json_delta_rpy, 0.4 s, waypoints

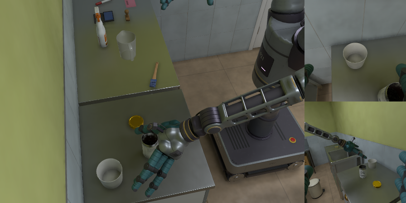R 600 -154 481, 43 90 -7, 90 -43 -10, 202, tips 0 -119 232, 37 116 235, 0 116 235, -37 116 235. L 961 493 228, 77 -13 -63, -18 -98 -1, 202, tips 0 116 233, 37 -162 208, 0 -117 235, -37 -162 208. Camera 999 1108 1321, -10 -62 -78, -98 20 -3

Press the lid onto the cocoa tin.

{"right": {"position": {"x": 0.4, "y": 0.4, "z": -0.3}, "rotation": {"roll": 0.0, "pitch": -0.1, "yaw": 0.0}}, "left": {"position": {"x": -3.5, "y": -34.1, "z": -4.8}, "rotation": {"roll": -0.1, "pitch": 0.1, "yaw": -0.2}, "grip": 0.91, "thumb": {"thumb_x": 0.0, "thumb_y": -9.8, "thumb_z": -0.7}, "index": {"index_x": 0.0, "index_y": -2.0, "index_z": -1.8}, "middle": {"middle_x": 0.0, "middle_y": 12.2, "middle_z": 0.2}, "ring": {"ring_x": 0.0, "ring_y": -1.6, "ring_z": -1.6}}}
